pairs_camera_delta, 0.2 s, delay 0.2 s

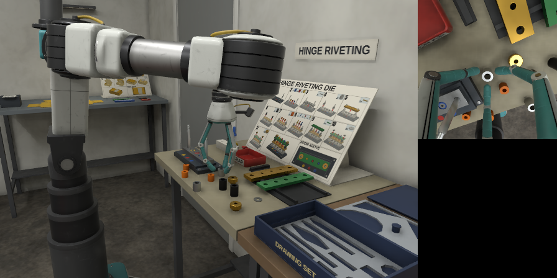R 38 87 919, 0 96 27, -46 24 -85, 34, tips 0 -23 200, 20 11 199, -20 11 199. Base. Camera 356, 0 -96 -27

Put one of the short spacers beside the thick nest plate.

position x=+0 y=+11 z=+4 rotation rx=+0.1 ry=+0.0 rz=-0.1 thumb thumb_x=+0 thumb_y=+2 thumb_z=+0 index index_x=-1 index_y=+0 index_z=+1 middle middle_x=+0 middle_y=+0 middle_z=+0 | base forward=+0 left=+0 turn_left=+0.0
